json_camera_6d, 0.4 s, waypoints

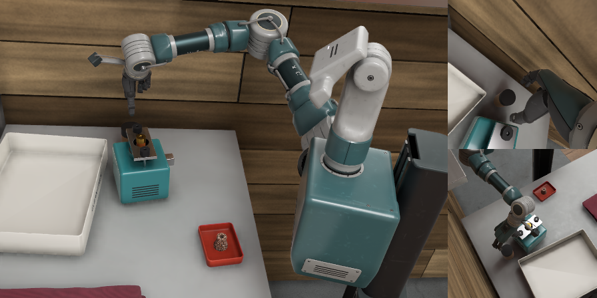R -254 -129 1405, -10 81 58, -19 -58 79, 77, tips 15 1 124, 24 93 125, 6 93 125, -10 40 66, -21 39 60. Base. Camera 953, 11 -80 -59
{"arm": {"position": [-0.254, -0.129, 1.405], "rotation": [-0.978, 0.033, -0.207, -0.187, -0.584, 0.790], "gripper": 0.077, "thumb": [0.015, 0.001, 0.124], "index": [0.024, 0.093, 0.125], "middle": [0.006, 0.093, 0.125], "ring": [-0.010, 0.040, 0.066], "little": [-0.021, 0.039, 0.060]}, "base": [0.000, 0.000, 0.000]}

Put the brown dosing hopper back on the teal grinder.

{"arm": {"position": [-0.265, -0.105, 1.444], "rotation": [-0.727, 0.336, -0.599, -0.679, -0.483, 0.553], "gripper": 0.077, "thumb": [0.015, 0.001, 0.124], "index": [0.024, 0.093, 0.125], "middle": [0.006, 0.093, 0.125], "ring": [-0.010, 0.040, 0.065], "little": [-0.021, 0.039, 0.060]}, "base": [0.000, 0.000, 0.000]}
